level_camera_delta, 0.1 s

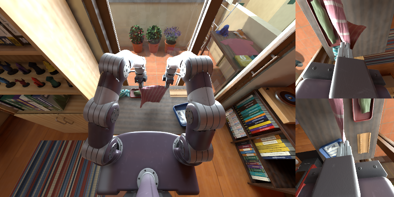R 154 615 507, 0 100 -1, 0 1 100, 2. L -51 609 509, 0 100 1, -42 0 -91, 2. Base. Head 0 57. Camera 894, 0 84 54, 100 0 0

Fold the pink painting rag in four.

R500500500500500500501 L500500500500500500501 B500500500 E499500
